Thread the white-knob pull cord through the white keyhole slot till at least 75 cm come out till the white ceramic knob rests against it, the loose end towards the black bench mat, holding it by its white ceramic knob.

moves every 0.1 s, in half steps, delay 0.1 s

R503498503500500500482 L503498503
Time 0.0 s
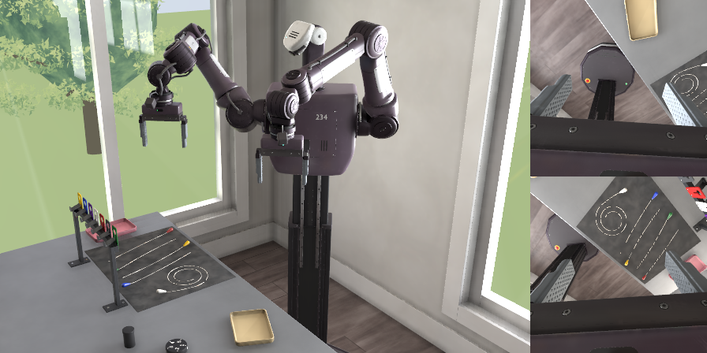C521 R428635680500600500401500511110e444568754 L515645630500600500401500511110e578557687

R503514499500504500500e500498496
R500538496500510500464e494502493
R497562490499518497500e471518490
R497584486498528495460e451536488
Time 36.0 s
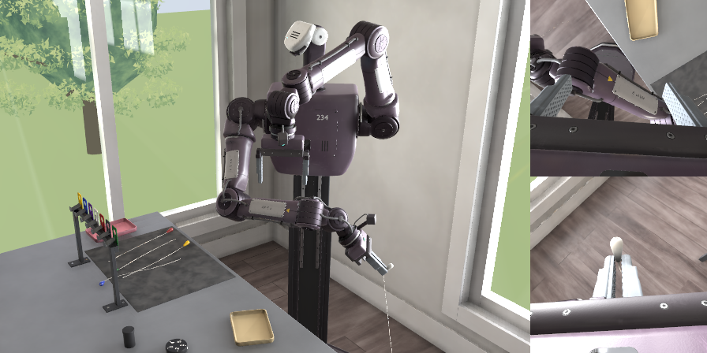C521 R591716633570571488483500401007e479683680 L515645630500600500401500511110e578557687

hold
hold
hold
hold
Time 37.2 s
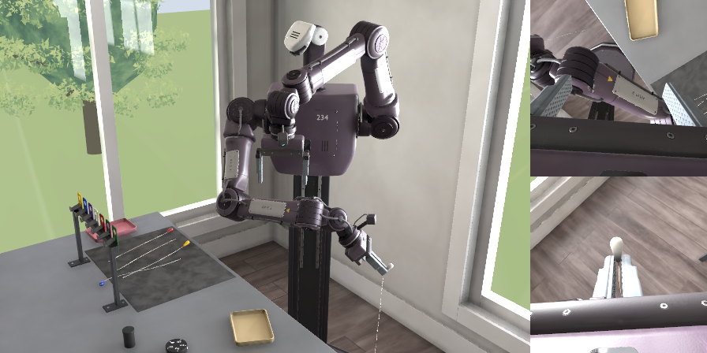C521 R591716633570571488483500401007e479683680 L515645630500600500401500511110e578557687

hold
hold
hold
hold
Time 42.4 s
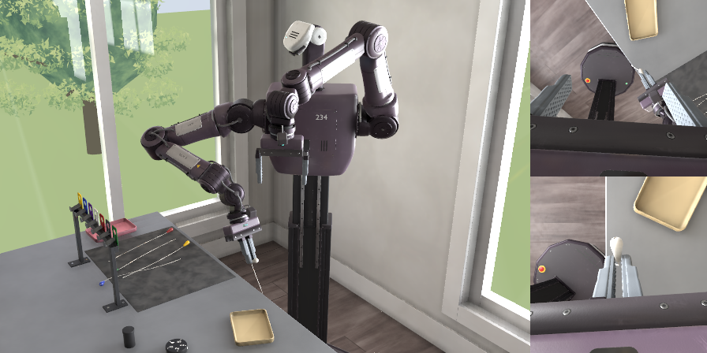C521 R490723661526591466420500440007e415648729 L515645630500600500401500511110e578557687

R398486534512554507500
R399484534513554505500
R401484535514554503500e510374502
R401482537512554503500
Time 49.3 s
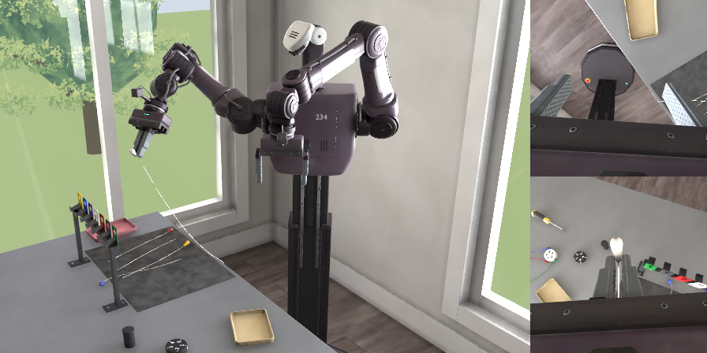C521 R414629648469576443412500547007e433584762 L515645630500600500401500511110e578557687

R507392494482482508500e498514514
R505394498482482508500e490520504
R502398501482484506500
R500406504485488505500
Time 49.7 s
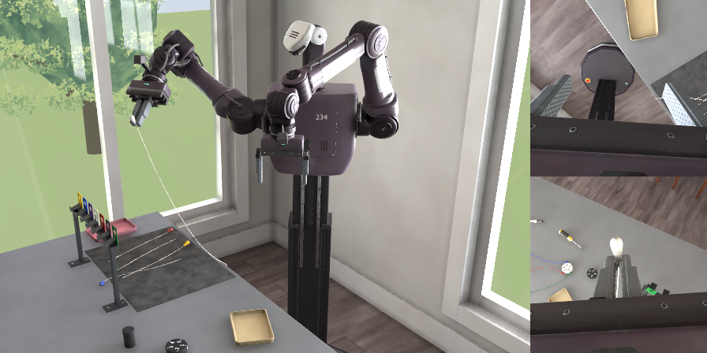C521 R415605646474565429406500534007e433587765 L515645630500600500401500511110e578557687

R500416506488490504500
R501428507493492501500
R501440507496496500500
R500452506497498501500
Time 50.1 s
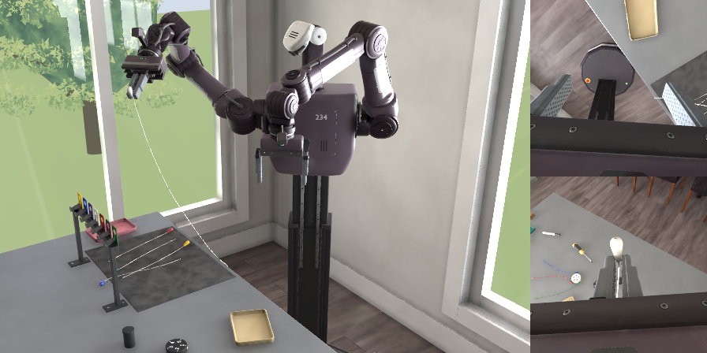C521 R414587647479558421404500526007e434586766 L515645631500600500401500511110e578557687

R500464506e495492485
R500480504e491498485
R501494503e494500493
Re497500497
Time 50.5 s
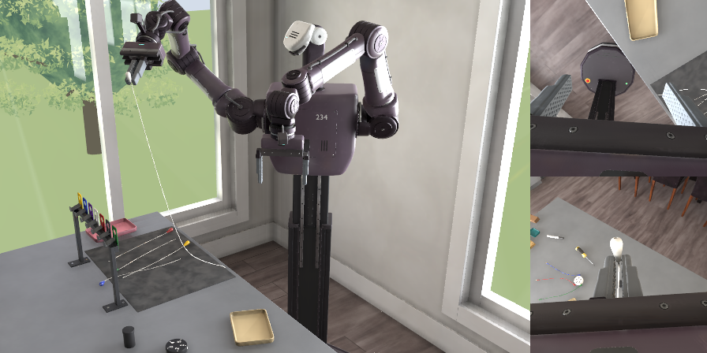C521 R414579647479557421403500525007e435583764 L515645630500600500401500511110e578557687

hold
hold
hold
R505496504
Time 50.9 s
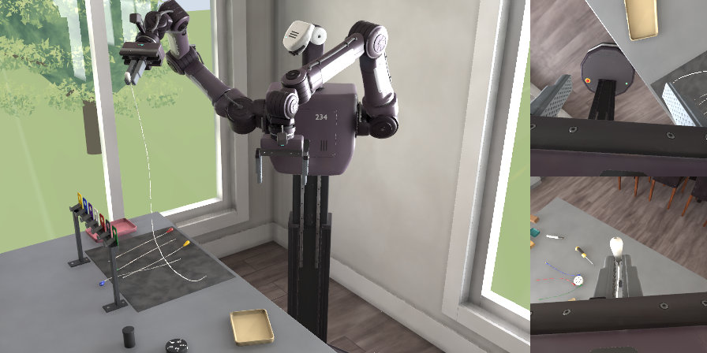C521 R414579647479557421403500525007e434584764 L515645630500600500401500511110e578557686

R507496503
hold
hold
R503498503
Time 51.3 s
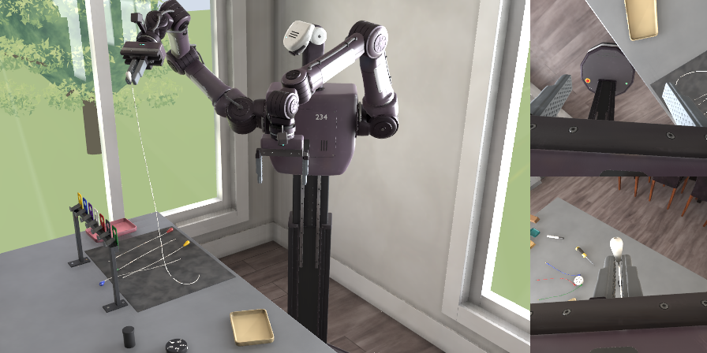C521 R414579647479557421403500525007e435583764 L515645630500600500401500511110e578557686

hold
hold
hold
hold
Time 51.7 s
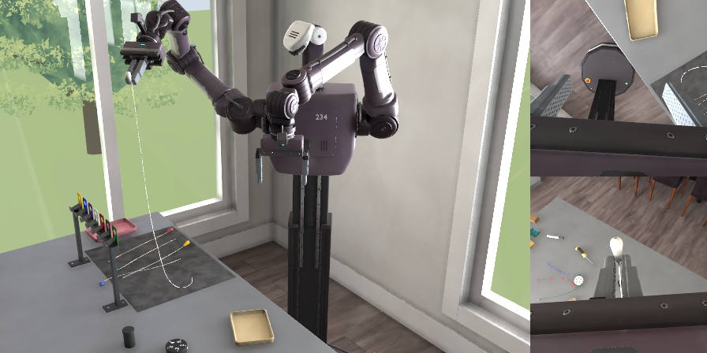C521 R414579647479557421403500525007e435583764 L515645630500600500401500511110e578557686

hold
hold
hold
hold
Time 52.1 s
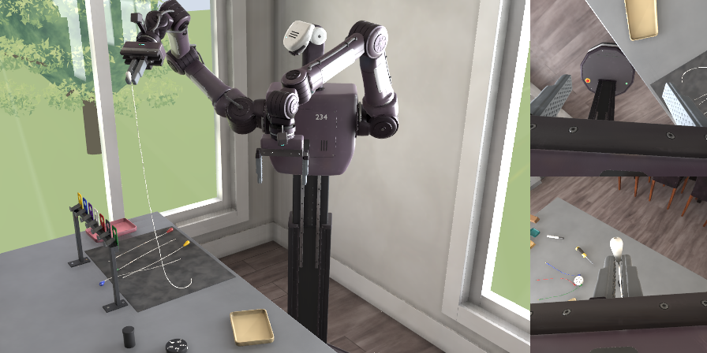C521 R414579647479557421403500525007e435583764 L515645630500600500401500511110e578557686

hold
hold
hold
hold
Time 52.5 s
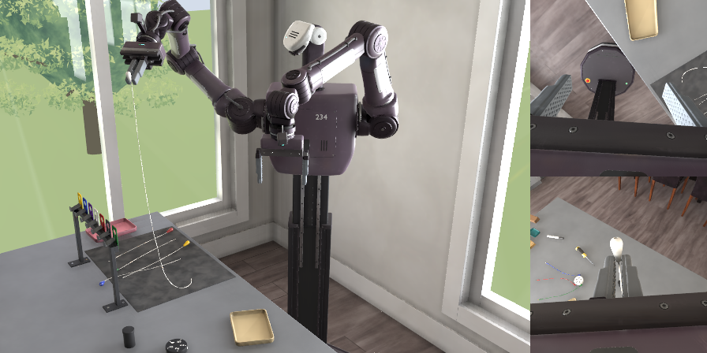C521 R414579647479557421403500525007e435583764 L515645630500600500401500511110e578557686

hold
hold
hold
hold
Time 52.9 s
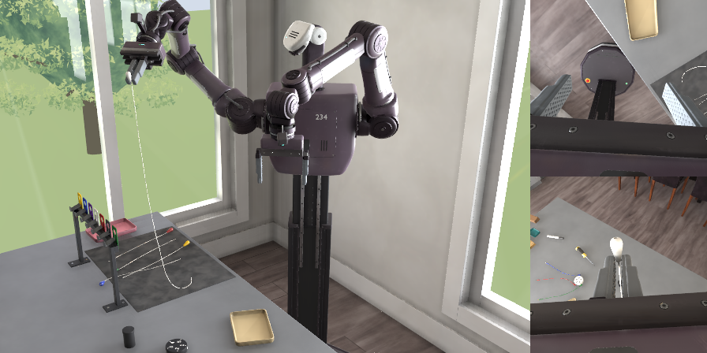C521 R414579647479557421403500525007e435583764 L515645630500600500401500511110e578557686

hold
hold
hold
R507520503502502501500
R512544503503504499500
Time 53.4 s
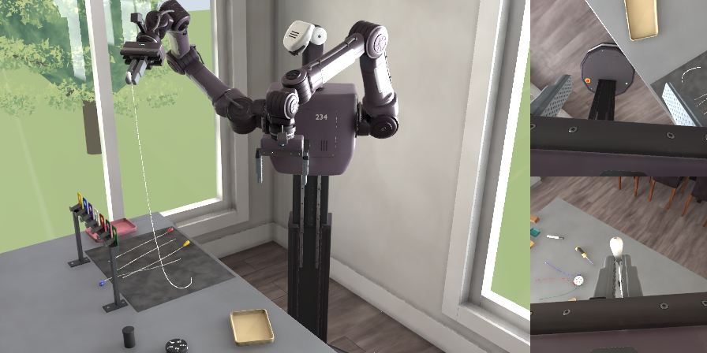C521 R414579647479557421403500525007e435583764 L515645630500600500401500511110e578557686

R514566502505506498500
R516582502510510497500
R517594505515514495500
R517600507518514494500
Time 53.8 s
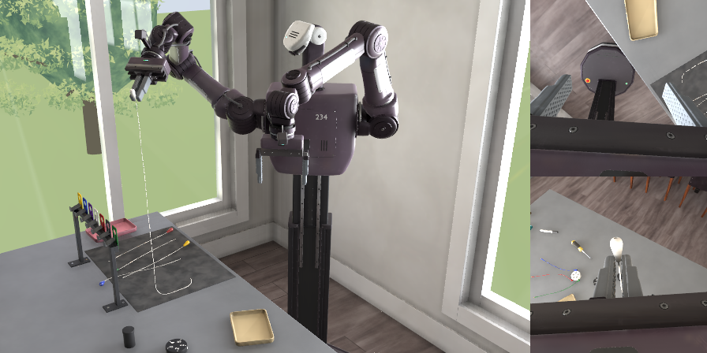C521 R416593647476561424405500530007e431588764 L515645631500600500401500511110e578557686

R516602509518516494500e495500491
R515602511518518492500
R514602512518520492500
R514602514519520490500e500480478
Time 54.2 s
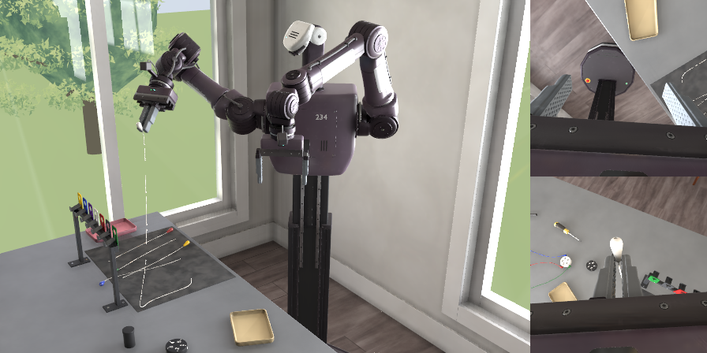C521 R419616649471572437409500542007e430589763 L515645630500600500401500511110e578557686

R512602518520520489500e509468478
R511600520520520489500e500474470
R511602522518520488500e485490462
R508602523519520486500
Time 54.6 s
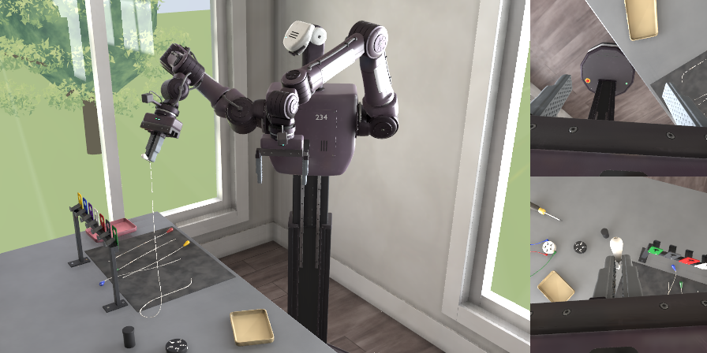C521 R421639652468582453417500556007e430584757 L515645630500600500401500511110e578557687

R505600526517520485500
R500600530517520485500
R499596534516520487500
R495594539514520486500
